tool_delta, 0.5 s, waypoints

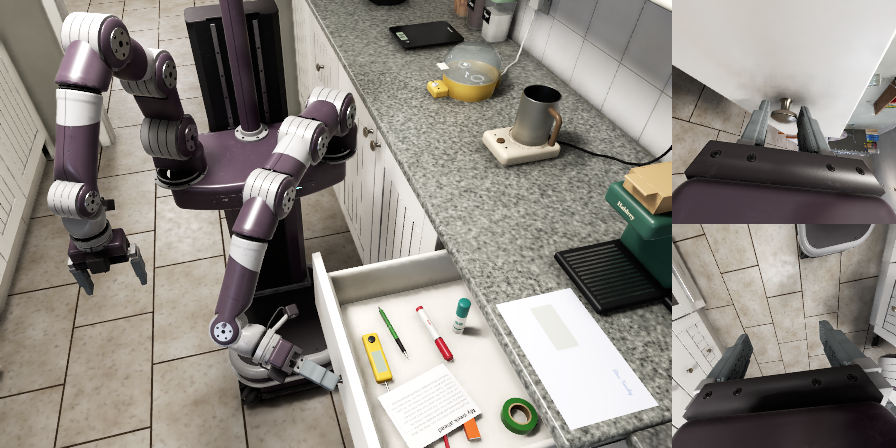R -457 772 634, -1 100 0, 97 0 24, 94. L -24 879 469, 88 31 -36, 12 -88 -45, 40. Camera 942, -1 70 72, 100 1 0

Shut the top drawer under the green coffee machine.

L506500507500500500485
